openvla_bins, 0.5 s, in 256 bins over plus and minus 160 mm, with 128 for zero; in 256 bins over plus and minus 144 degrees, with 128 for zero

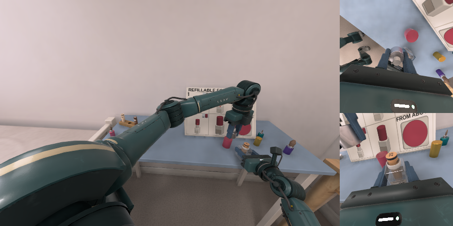R 355 179 552, -3 -27 96, 100 -1 3, 44. L 288 97 519, -1 88 47, 91 -19 36, 34. Base. Head 44 27. Camera 1212, 0 -89 -46

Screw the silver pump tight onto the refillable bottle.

128 128 128 128 128 128 48 177 145 125 128 128 128 57 128 128 128 128 128
